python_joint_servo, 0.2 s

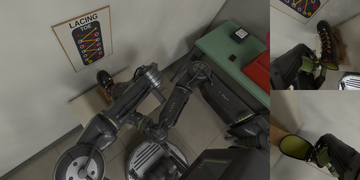R joints 86 13 -101 122 9 -94 19, 476 23 215, 85 -41 -34, 41 91 -7, 5, tips 18 32 106, 18 62 108, 6 43 76, -10 40 66, -21 39 59. L joints 110 6 -102 86 86 -103 96, 471 25 239, -27 19 -94, -88 -44 16, 6, tips 15 -32 124, 16 -62 125, 6 -43 74, -10 -41 63, -21 -39 59. Torso joints 232. Base. Camera 314 154 800, 27 -34 -90, -62 -78 11
right.servo_j([1.500, 0.229, -1.761, 2.133, 0.160, -1.639, 0.324])
right.gripper.move(0.005)
right.move_thumb(0.018, 0.032, 0.106)
right.move_index(0.018, 0.062, 0.108)
right.move_middle(0.006, 0.043, 0.076)
right.move_ring(-0.010, 0.040, 0.066)
right.move_little(-0.021, 0.039, 0.059)
left.servo_j([1.918, 0.105, -1.774, 1.507, 1.501, -1.796, 1.668])
left.gripper.move(0.006)
left.move_thumb(0.015, -0.032, 0.124)
left.move_index(0.016, -0.062, 0.125)
left.move_middle(0.006, -0.043, 0.074)
left.move_ring(-0.010, -0.041, 0.063)
left.move_little(-0.021, -0.039, 0.059)
torso.move(0.232)
base.move(0.000, 0.000, 0.000)

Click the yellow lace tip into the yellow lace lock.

right.move_thumb(0.018, 0.033, 0.106)
right.move_index(0.018, 0.061, 0.108)
right.move_middle(0.006, 0.043, 0.074)
left.servo_j([1.922, 0.103, -1.771, 1.502, 1.504, -1.800, 1.663])
left.move_thumb(0.015, -0.031, 0.125)
left.move_index(0.015, -0.062, 0.125)
left.move_middle(0.006, -0.043, 0.073)
left.move_ring(-0.010, -0.041, 0.065)
